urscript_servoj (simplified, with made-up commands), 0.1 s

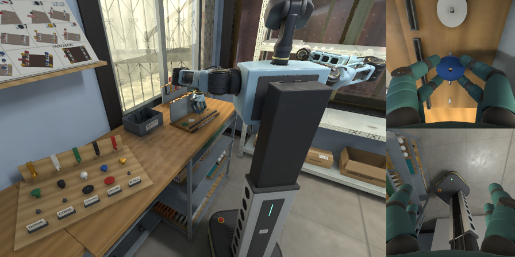R joints 124 84 -113 132 -80 96 1, 347 -301 271, 0 0 -100, -68 -73 0, 112, tips 19 -66 131, 19 66 131, -19 66 131, -19 -66 131. L joints 81 38 -103 71 -91 71 81, 555 243 73, 0 0 -100, 69 72 0, 27, tips 19 21 131, 19 -23 131, -19 -20 131, -19 19 131. Torso joints 828. Base. Camera -676 431 676, 85 -10 -52, -12 -99 0
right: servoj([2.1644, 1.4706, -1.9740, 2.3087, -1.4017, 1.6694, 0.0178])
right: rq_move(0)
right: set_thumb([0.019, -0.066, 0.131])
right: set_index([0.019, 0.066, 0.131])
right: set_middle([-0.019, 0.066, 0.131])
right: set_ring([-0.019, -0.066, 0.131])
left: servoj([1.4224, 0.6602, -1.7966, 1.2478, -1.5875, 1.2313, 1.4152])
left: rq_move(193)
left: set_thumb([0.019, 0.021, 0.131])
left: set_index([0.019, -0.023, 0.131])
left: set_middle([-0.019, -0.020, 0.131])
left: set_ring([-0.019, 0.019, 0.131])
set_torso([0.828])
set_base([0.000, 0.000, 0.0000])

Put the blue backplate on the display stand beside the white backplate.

left: servoj([1.3955, 0.6822, -1.8065, 1.2625, -1.6026, 1.1985, 1.4139])
left: rq_move(227)
left: set_thumb([0.018, 0.012, 0.129])
left: set_index([0.020, -0.009, 0.126])
left: set_middle([-0.017, -0.010, 0.128])
left: set_ring([-0.017, 0.011, 0.128])
set_base([0.000, 0.000, -0.0001])
